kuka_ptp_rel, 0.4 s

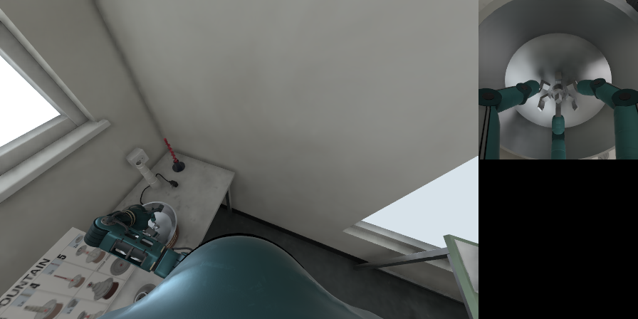R joints -68 22 93 -38 -98 -119, 304 380 128, 0 0 -100, -100 6 0, 56, tips 0 -37 152, 32 18 152, -31 18 152. Torso joints 689. Base. Head 0 51. Camera 106 0 838, 63 0 -78, 0 -100 0

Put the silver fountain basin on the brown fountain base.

PTP_REL {A1 -0.01, A2 0.03, A3 -0.05, A4 -0.01, A5 0.00, A6 0.01}
GRIP(68.7)
SET_thumb({thumb_x 0.0, thumb_y -17.9, thumb_z 3.7})
SET_index({index_x 19.3, index_y 12.5, index_z 5.2})
SET_middle({middle_x -20.5, middle_y 12.0, middle_z 5.2})
